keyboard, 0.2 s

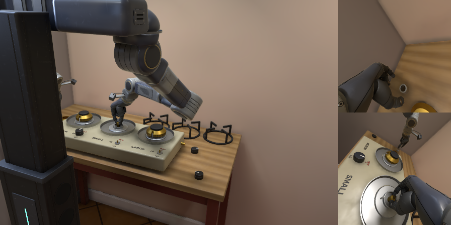R -230 527 1170, 0 100 0, -72 0 69, 3, tips 14 34 124, 16 60 125, 6 44 68, -10 40 61, -21 40 55. L -631 570 1450, 0 100 0, 49 0 -87, 39, tips 15 -9 124, 15 -84 126, 6 -44 74, -10 -40 66, -22 -40 59. Base. Camera 637, 1 37 93, 100 -3 0

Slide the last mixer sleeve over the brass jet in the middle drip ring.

R> e20 x3 middle 0 0 -2 ring 0 1 -1 little 0 1 -2
